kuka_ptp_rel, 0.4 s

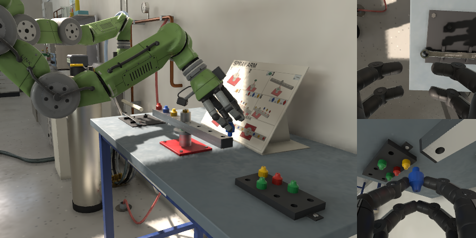R joints 2 -5 33 90 121 104 94, 579 -326 140, 46 -46 -76, 71 71 0, 15, tips 19 -15 145, 18 16 146, -18 5 141, -18 -5 141. L joints 27 22 58 25 131 133 -165, 561 441 159, -1 -1 -100, 2 -100 1, 35, tips 19 25 130, 18 -25 131, -18 -25 130, -18 25 130. Torso joints 755. Base. Camera 86 -923 328, 47 85 -23, 88 -48 1

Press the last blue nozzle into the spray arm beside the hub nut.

R: PTP_REL {A1 -14.60, A2 2.75, A3 0.57, A4 -3.54, A5 -11.31, A6 8.89, A7 6.77}
R: GRIP(0.3)
L: GRIP(34.2)
